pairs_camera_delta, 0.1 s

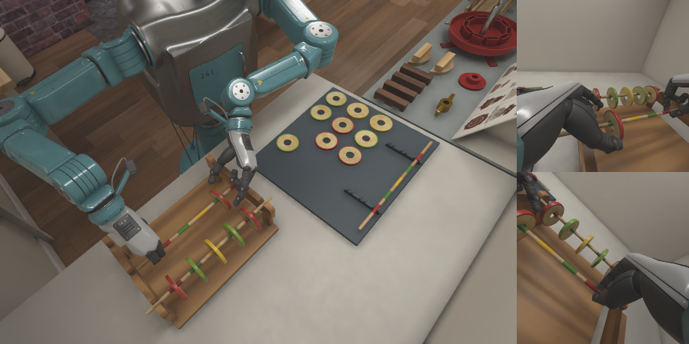R -216 169 675, 7 55 83, 71 56 -43, 0, tips 15 37 124, 16 55 125, 6 44 67. L -78 40 734, -49 83 26, -71 -55 43, 48, tips 15 -4 125, 15 -90 126, 6 -43 73. Base. Camera 742, -7 -56 -83

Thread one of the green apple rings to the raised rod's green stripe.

R: position x=+13 y=-11 z=+6 thumb thumb_x=+0 thumb_y=+7 thumb_z=-2 index index_x=+1 index_y=-7 index_z=-2 middle middle_x=+0 middle_y=+0 middle_z=+0 | L: position x=+17 y=-34 z=-8 rotation rx=+3.4 ry=+1.6 rz=-2.2 grip=+1 thumb thumb_x=+0 thumb_y=+1 thumb_z=+0 index index_x=+0 index_y=+0 index_z=+0 middle middle_x=+0 middle_y=+0 middle_z=+1 | base forward=+0 left=+0 turn_left=+0.0
